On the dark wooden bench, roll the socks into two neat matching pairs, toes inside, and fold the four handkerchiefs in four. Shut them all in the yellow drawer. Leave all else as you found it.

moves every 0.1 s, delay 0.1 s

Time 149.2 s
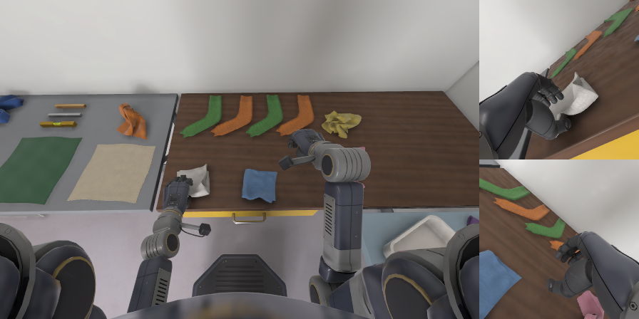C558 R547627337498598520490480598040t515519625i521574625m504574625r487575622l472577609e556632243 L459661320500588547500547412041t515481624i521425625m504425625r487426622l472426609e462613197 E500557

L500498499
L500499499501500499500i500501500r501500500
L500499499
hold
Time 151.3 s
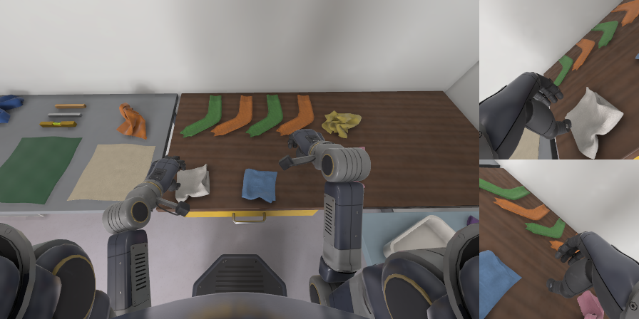C558 R547627337498598520490480598040t515519625i521574625m504574625r487575622l472577609e556632244 L454638327505595532481532407041t515481624i521426625m504425626r488425622l473423609e459626217 E500557

L483480520494509501500
L484481519494508501500
L485482518495507501500
L486485516496506501500
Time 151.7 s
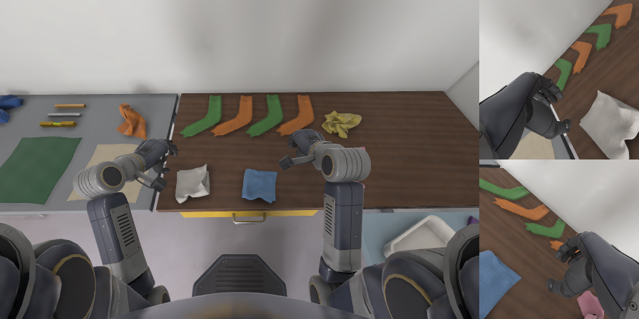C558 R547627337498598520491480598040t515519625i521574625m504574625r487575622l472577609e556632243 L447630336507597523468524408041t515481624i521426625m504425626r488425622l473423609e452632243 E500557

L487487514497505501500
L489488512498504501500
L491489511498504500500
L495494506
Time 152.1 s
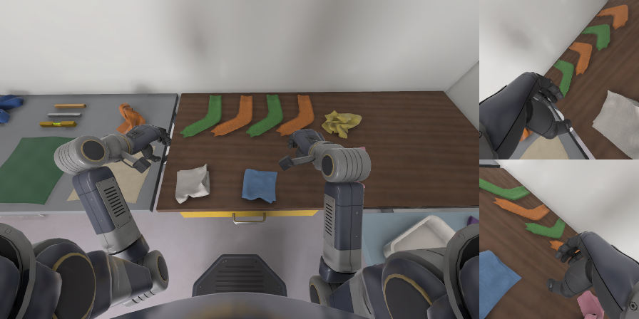C558 R547627337498598520490480598040t515519625i521574625m504574625r487575622l472577609e556632243 L442625342508598519462520410041t515481624i521426625m504425626r488425622l473423609e447631258 E500557

L498498501
hold
hold
hold
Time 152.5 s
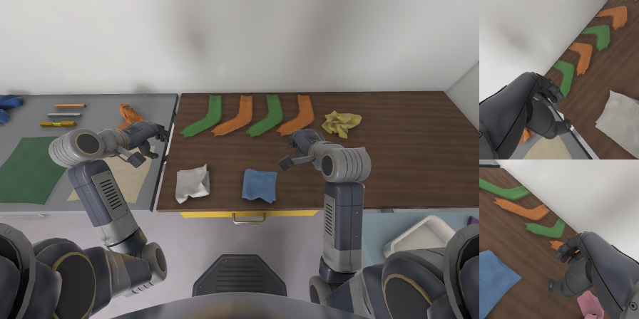C558 R547627337498598520490480598040t515519625i521574625m504574625r487575622l472577609e556632243 L442625342508598518461520410041t515481624i521426625m504425626r488425622l473423609e447631259 E500557

hold
Lt505497500i500496500
Lt529483498i501481499m500488502r499495501l499499500
Lt548463486i503459493m500465502r498476501l497491499
Lt546445469i505444478m500443491r497455494l493477494
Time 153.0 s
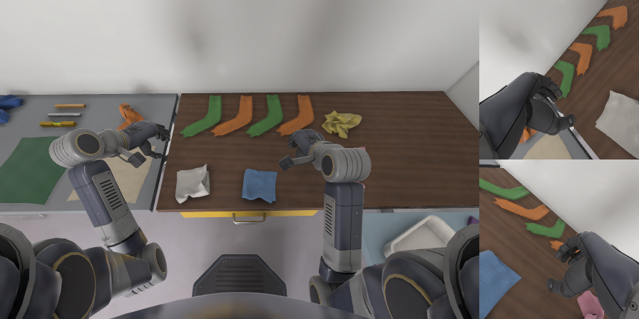C558 R547627337498598520490480598040t515519625i521574625m504574625r487575622l472577609e556632243 L442625342508598518461520410043t545465622i522404624m504410629r487416623l472420609e447631259 E500557

Lt518438457i505455475m500443479r496444480l491468486
Lt492451464i503478484m501465481r497458477l492469482
Lt486472478i501492492m501485489l495482487
Lt490489492i500495495m500492493r499491491l498492493
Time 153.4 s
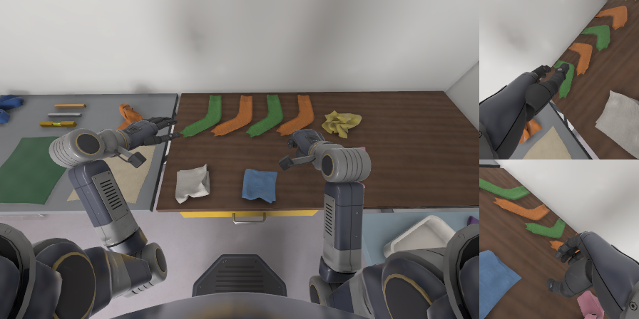C558 R547627337498598520490480598040t515519625i521574625m504574625r487575622l472577609e556632243 L442625342508598518461520410028t561400576i527361601m505354609r483359602l462383591e447631259 E500557

Lt495496498m500494494l498494494
L502502498m500495495
L504507496501499500500t498500501
L506512494502498500500t499500500l500499498
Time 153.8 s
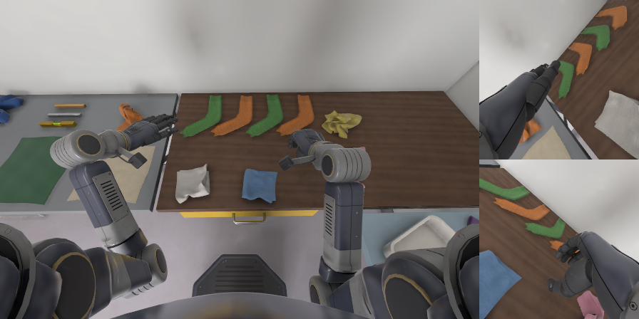C558 R547627337498598520490480598040t515519625i521574625m504574625r487575622l472577609e556632243 L443626342508598519462521410030t556396575i526356597m504347602r482355597l460377585e448632256 E500557

L507514493502497500500l500499498
L508515492502497500500
L508517492502497499500l500498498
L509519492502496499500
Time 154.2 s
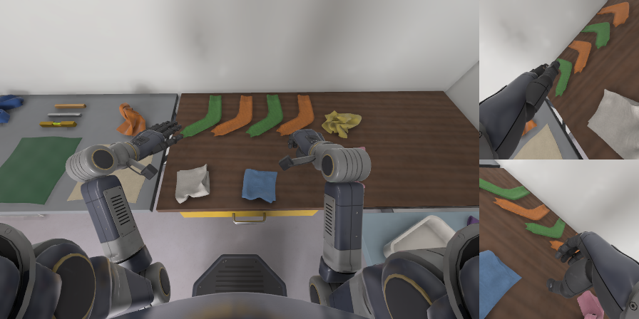C558 R547627337498598520490480598040t515519625i521574625m504574625r487575622l472577609e556632243 L446633339508597522466523409030t556396574i526356597m504347602r482355597l460378586e451632245 E500557

L511520491503496499500l500499499
L512522490504496499500l500499498
L512524489504495500500
L512525489504494500500
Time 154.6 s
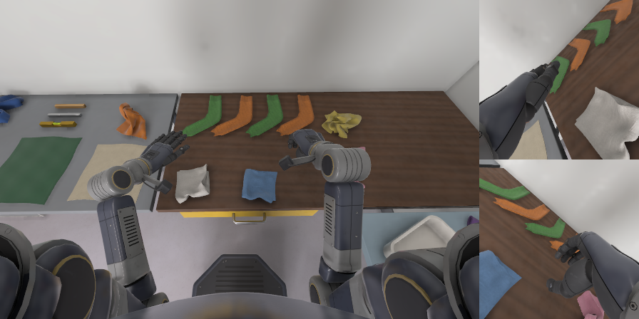C558 R547627337498598520490480598040t515519625i521574625m504574625r487575622l472577609e556632243 L451643335507596527473528408030t556396574i526356597m504347602r482355597l460377586e456630229 E500557

L513525490504494499500l500499499
L513525492504494498500
L513523493505494499500
L512522493505494499500l499499498
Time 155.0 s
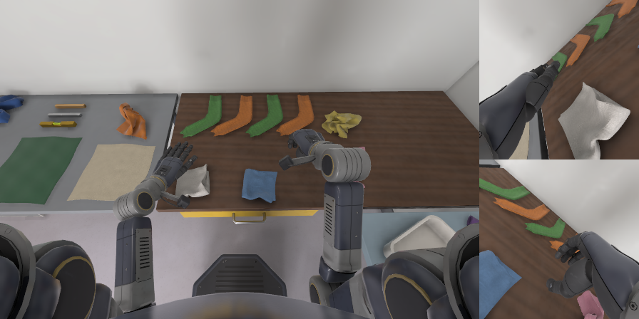C558 R547627337498598520490480598040t515519625i521574625m504574625r487575622l472577609e556632243 L456654332506594534482534408030t556396574i526356597m504347602r482355597l460377585e458626216 E500557

L512520495504494499500
L511518497503495499500
L510516498l500499499
L508513498
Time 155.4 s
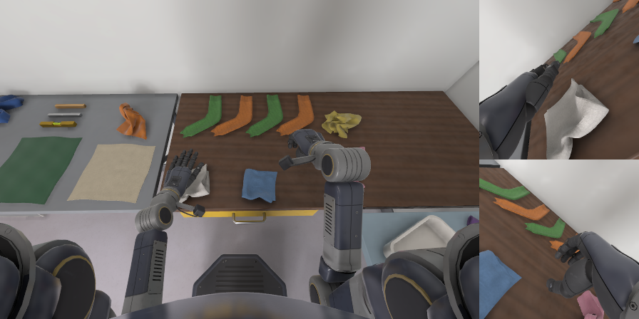C558 R547627337498598520491480598040t515519625i521574625m504574625r487575622l472577609e556632244 L461662331505592538489539408030t556396574i526356597m504347602r482355597l460378587e460623211 E500557

L507511498l500498498
L507509498l500498498
L506508499
L505507499
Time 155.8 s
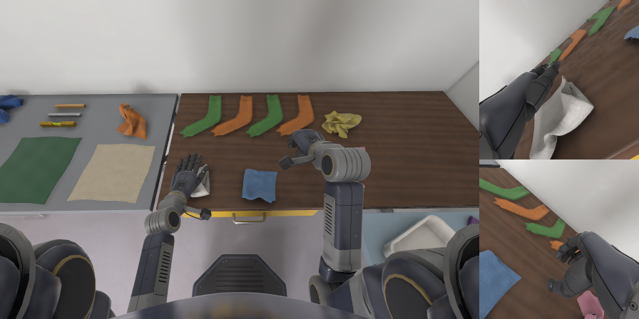C558 R547627337498598520491480598040t515519625i521574625m504574625r487575622l472577609e556632243 L464667330505592538489538408030t556396574i526356597m504347602r482355597l460376584e460623210 E500557

L504505499
L503504499l500501501
L502503499
L502502499l500501501
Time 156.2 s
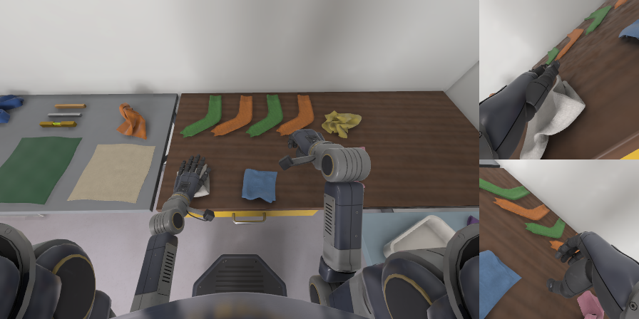C558 R547627337498598520490480598040t515519625i521574625m504574625r487575622l472577609e556632243 L466669330505592538489538408030t556396574i526356597m504347602r482355597l460377585e460623210 E500557

L501501499
hold
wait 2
L501500499
L502501499
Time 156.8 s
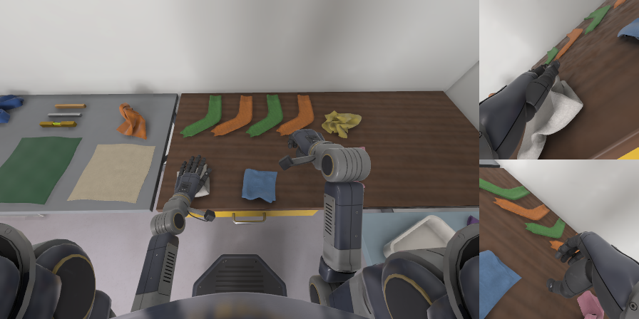C558 R547627337498598520491480598040t515519625i521574625m504574625r487575622l472577609e556632243 L466669330505592538489538408030t556396574i526356597m504347602r482355597l460377585e460623210 E500557

L502501499
L502501499
L503502499
L504503499
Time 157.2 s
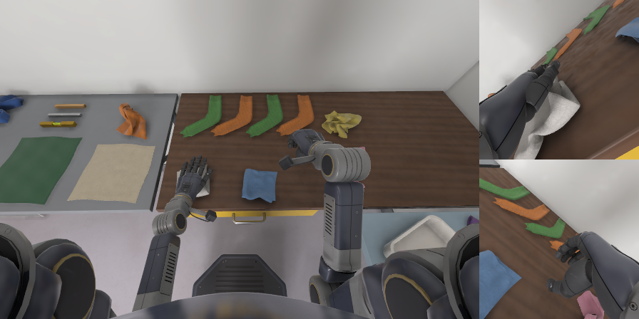C558 R547627337498598520490480598040t515519625i521574625m504574625r487575622l472577609e556632243 L467670330505592538489538408030t556396574i526356597m504347602r482355597l460377585e461623210 E500557

L504503499
L503503499501500500500
L503504499
L503504499
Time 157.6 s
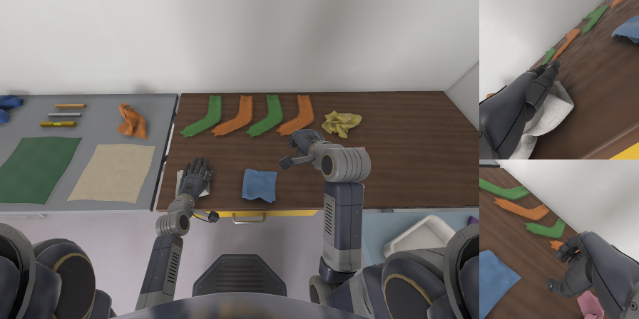C558 R547627337498598520491480598040t515519625i521574625m504574625r487575622l472577609e556632243 L469672330505592539489539409030t556396574i526356597m504347602r482355597l460377585e461623210 E500557

L503504500
L503505500
L502505499
L501504499
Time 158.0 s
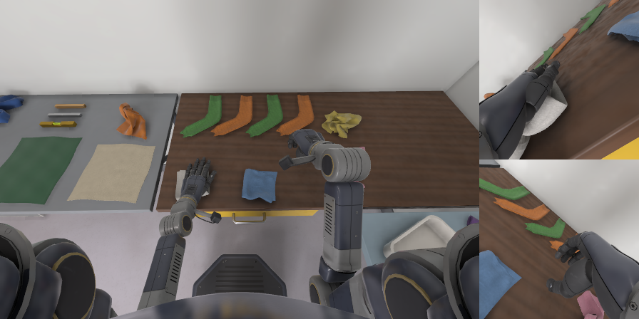C558 R547627337498598520491480598040t515519625i521574625m504574625r487575622l472577609e556632243 L470674330505592539489539409030t556396574i526356597m504347602r482355597l460377585e461623211 E500557

L501504499
L502504499
L501504499
L500503499
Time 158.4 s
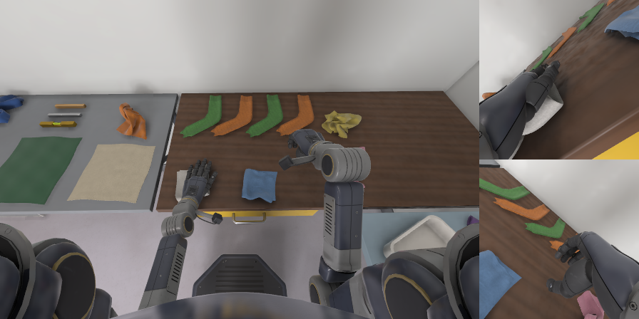C558 R547627337498598520491480598040t515519625i521574625m504574625r487575622l472577609e556632243 L471676330505592539489539409030t556396574i526356597m504347602r482355597l460377585e461623211 E500557

L500502499
L500502499
L500502499
hold
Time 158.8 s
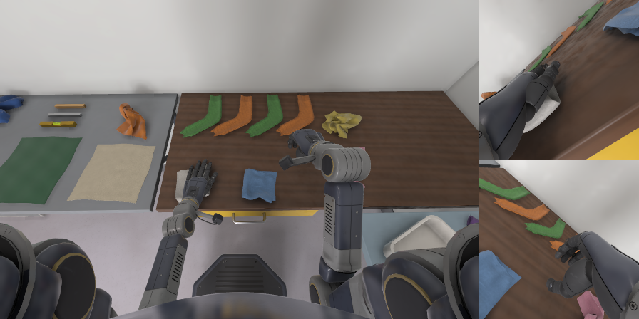C558 R547627337498598520490480598040t515519625i521574625m504574625r487575622l472577609e556632243 L471677330505592539489539409030t556396574i526356597m504347602r482355597l460377585e461623212 E500557

hold
L500499499
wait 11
L500497499
L500495499
L500494499
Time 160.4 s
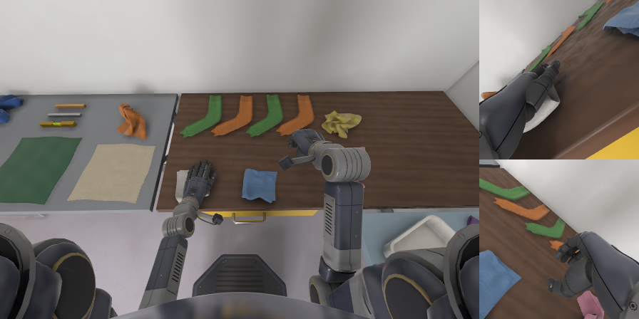C558 R547627337498598520491480598040t515519625i521574625m504574625r487575622l472577609e556632243 L471677330505592539489539409030t556396574i526356597m504347602r482355597l460377585e461623211 E500557

L500493499
L500491499
L500490499
L499489499
